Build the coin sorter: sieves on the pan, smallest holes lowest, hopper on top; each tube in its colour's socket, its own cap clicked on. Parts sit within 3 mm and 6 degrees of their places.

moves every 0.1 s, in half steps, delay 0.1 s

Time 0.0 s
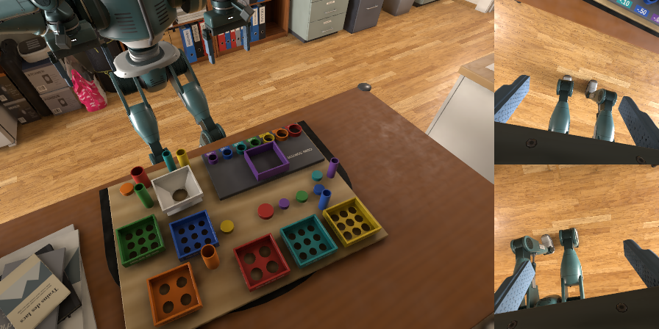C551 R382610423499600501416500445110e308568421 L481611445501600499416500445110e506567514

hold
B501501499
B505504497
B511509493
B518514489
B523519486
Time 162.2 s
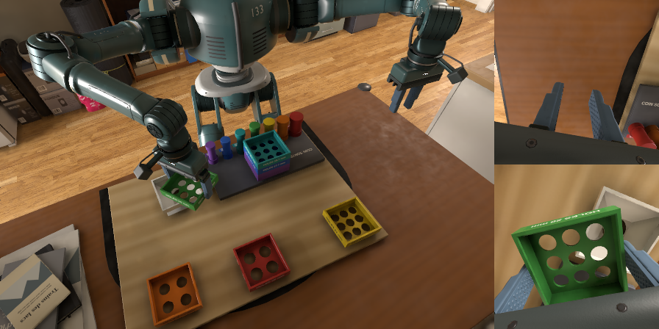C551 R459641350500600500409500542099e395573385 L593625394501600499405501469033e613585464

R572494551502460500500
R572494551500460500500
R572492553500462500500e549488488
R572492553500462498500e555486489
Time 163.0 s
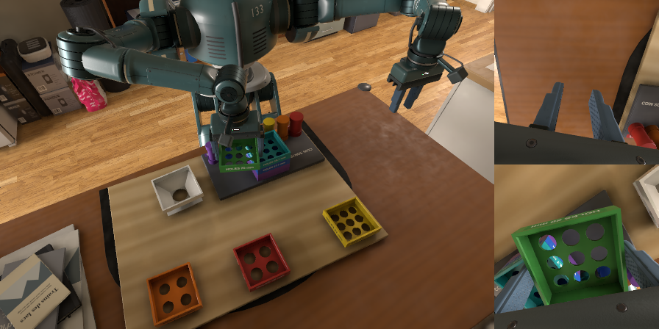C551 R489638372500600500401500487099e418570379 L593625394501600499405501469033e613585464

R568500551500462500500
R555512542500470500500
R539520529500478500500
R520516514
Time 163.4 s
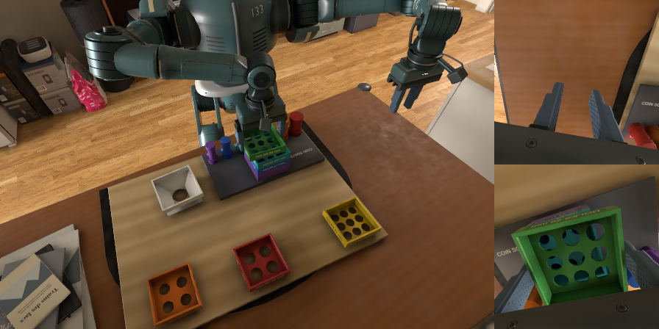C551 R502640381499600500407499464099e430572379 L593625394501600499405501469033e613585464

R507506505
R500500500500500498500
hold
hold
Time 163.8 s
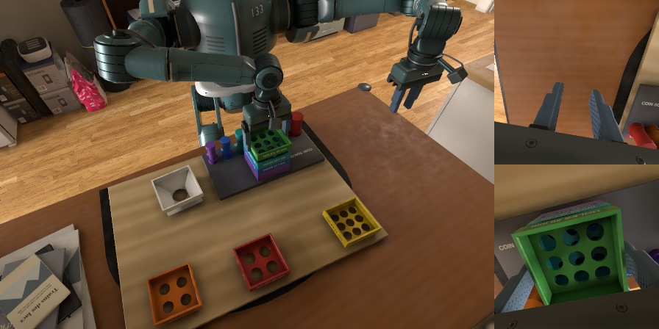C551 R504641382500600500408500461099e430573378 L593625394501600499405501469033e613585464

R500504500
R500508500e504500501
R498512500e504500501
R500512500e502502500
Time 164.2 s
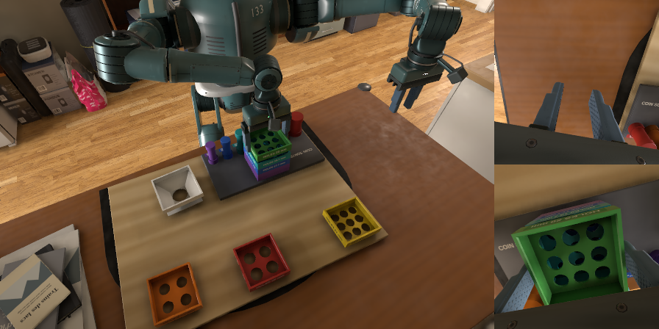C551 R504642382500600501408500461099e430573379 L593625394501600499405501469033e613585464

R500512500e502506498
R500508500e502504498
R500504500e502500500
hold
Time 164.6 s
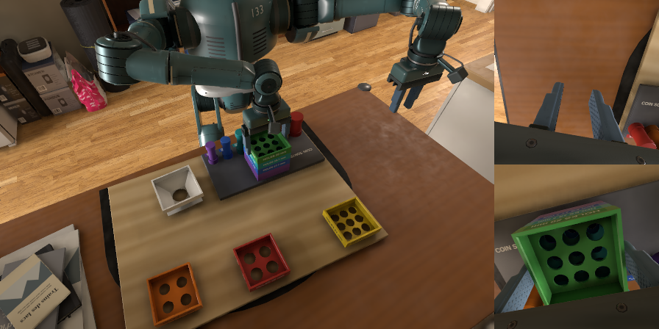C551 R504644382500600500408500461099e431573378 L593625394501600499405501469033e613585464

hold
R500502500500500500500
R500502500500500500510 L497502495500500500540
L487510479500500500540
